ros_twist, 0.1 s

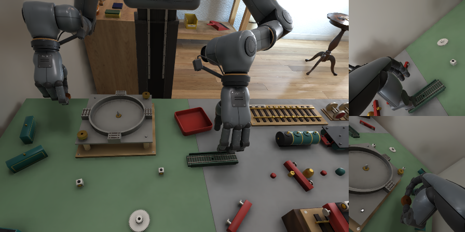R 416 -327 103, 0 0 -100, 100 3 0, 9, tips 17 28 108, 25 62 109, 6 45 64, -13 42 57. L 613 96 117, 1 1 -100, -100 8 -1, 54, tips 16 -11 124, 27 -81 125, 6 -82 125, -16 -82 121. Base. Camera 903 -113 510, -68 18 -71, 17 98 9

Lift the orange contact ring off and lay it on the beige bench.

right_twist: {linear: {x: -0.023, y: -0.059, z: -0.068}, angular: {x: 0.00, y: 0.00, z: 0.00}}
right_gripper: {position: 0.000}
right_thumb: {thumb_x: 0.000, thumb_y: 0.000, thumb_z: 0.000}
right_index: {index_x: 0.000, index_y: 0.000, index_z: 0.000}
right_middle: {middle_x: 0.000, middle_y: 0.000, middle_z: 0.000}
right_ring: {ring_x: 0.000, ring_y: 0.000, ring_z: 0.000}
left_twist: {linear: {x: 0.000, y: 0.000, z: 0.000}, angular: {x: 0.00, y: 0.00, z: 0.00}}
left_gripper: {position: 0.055}
left_thumb: {thumb_x: 0.000, thumb_y: 0.000, thumb_z: 0.000}
left_index: {index_x: 0.000, index_y: 0.000, index_z: 0.000}
left_middle: {middle_x: 0.000, middle_y: 0.000, middle_z: 0.000}
left_ring: {ring_x: 0.000, ring_y: 0.000, ring_z: 0.000}
cmd_vel: {linear: {x: 0.000, y: 0.000}, angular: {z: 0.00}}
